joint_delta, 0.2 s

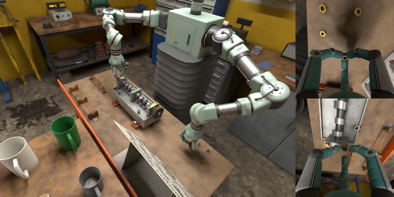R joints 91 44 -100 115 -123 98 -118, 444 -197 197, 0 0 -100, 94 -34 0, 27, tips 0 -22 147, 18 11 147, -19 10 147. L joints 59 70 -89 111 -135 81 72, 373 390 48, 0 0 -100, 66 75 0, 9, tips 0 13 131, 11 -6 131, -11 -6 131. Torso joints 495. Base. Camera 885 609 780, -50 -57 -65, -77 63 5

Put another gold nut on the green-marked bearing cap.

R500500500499500500499501t500500500i500500500m500500500 L591503515592504630497491t500493495i489506492m511506492 B500500500
